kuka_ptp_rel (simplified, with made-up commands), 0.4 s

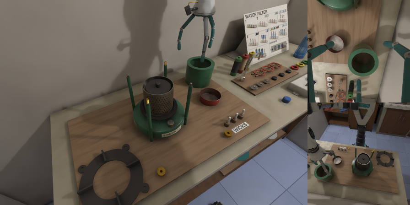R joints 108 35 -96 64 -81 96 -126, 664 -196 1017, 0 0 -100, 91 -42 0, 150, tips 0 -81 200, 70 41 200, -70 41 199. Torso joints 304. Camera 182 271 1322, 65 -32 -69, -48 -88 -5

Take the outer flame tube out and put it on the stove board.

PTP_REL {A1 3.00, A2 -5.54, A3 0.47, A4 3.66, A5 3.53, A6 1.47, A7 17.13}
GRIP(149.8)
SET_torso({t1 1.9})
